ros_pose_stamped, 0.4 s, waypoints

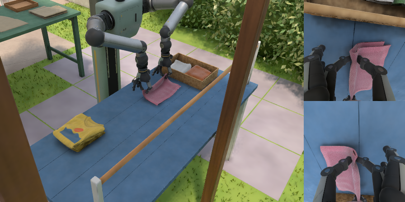R 454 -233 835, 9 6 -99, -100 0 -9, 4, tips 0 -14 144, 23 77 145, 0 8 145, -23 78 145. L 452 -7 833, 8 -5 -100, 100 1 8, 4, tips 0 12 144, 23 -78 145, 0 -10 146, -23 -85 142. Base. Camera 1363 -1428 1908, -46 65 -61, 80 60 3
right_pose: {position: {x: 0.4544, y: -0.2332, z: 0.8348}, orientation: {x: -0.706, y: 0.707, z: -0.010, w: 0.051}}
right_gripper: {position: 0.0042}
right_thumb: {thumb_x: 0.0000, thumb_y: -0.0140, thumb_z: 0.1439}
right_index: {index_x: 0.0230, index_y: 0.0774, index_z: 0.1451}
right_middle: {middle_x: 0.0000, middle_y: 0.0080, middle_z: 0.1448}
right_ring: {ring_x: -0.0230, ring_y: 0.0779, ring_z: 0.1450}
left_pose: {position: {x: 0.4525, y: -0.0073, z: 0.8328}, orientation: {x: 0.703, y: 0.709, z: 0.008, w: 0.047}}
left_gripper: {position: 0.0045}
left_thumb: {thumb_x: 0.0000, thumb_y: 0.0124, thumb_z: 0.1439}
left_index: {index_x: 0.0230, index_y: -0.0780, index_z: 0.1449}
left_middle: {middle_x: 0.0000, middle_y: -0.0098, middle_z: 0.1457}
left_ring: {ring_x: -0.0230, ring_y: -0.0852, ring_z: 0.1423}
base: {forward: 0.0000, left: 0.0000, turn_left: 0.000}

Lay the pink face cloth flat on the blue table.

right_pose: {position: {x: 0.4402, y: -0.2334, z: 0.8167}, orientation: {x: -0.706, y: 0.707, z: -0.009, w: 0.044}}
right_gripper: {position: 0.0000}
right_thumb: {thumb_x: 0.0000, thumb_y: -0.0077, thumb_z: 0.1417}
right_index: {index_x: 0.0230, index_y: 0.0775, index_z: 0.1450}
right_middle: {middle_x: 0.0000, middle_y: -0.0004, middle_z: 0.1412}
right_ring: {ring_x: -0.0230, ring_y: 0.0780, ring_z: 0.1449}
left_pose: {position: {x: 0.4378, y: -0.0069, z: 0.8159}, orientation: {x: 0.704, y: 0.709, z: 0.013, w: 0.050}}
left_gripper: {position: 0.0000}
left_thumb: {thumb_x: 0.0000, thumb_y: 0.0065, thumb_z: 0.1417}
left_index: {index_x: 0.0230, index_y: -0.0777, index_z: 0.1450}
left_middle: {middle_x: 0.0000, middle_y: 0.0006, middle_z: 0.1410}
base: {forward: -0.0006, left: -0.0002, turn_left: 0.000}
